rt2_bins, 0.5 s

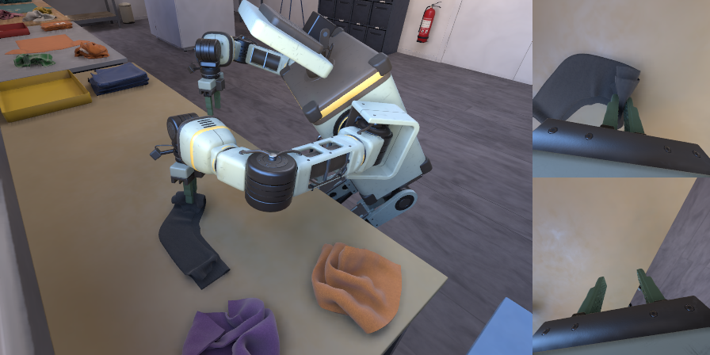R 469 -200 134, 1 0 -100, -45 -89 -1, 54. L 558 192 47, 6 15 -99, -40 -90 -16, 11. Base. Camera 461 872 626, -14 -78 -61, -98 17 0

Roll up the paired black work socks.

0 128 128 128 128 128 128 129 131 135 134 63 155 142 233 128 128 128
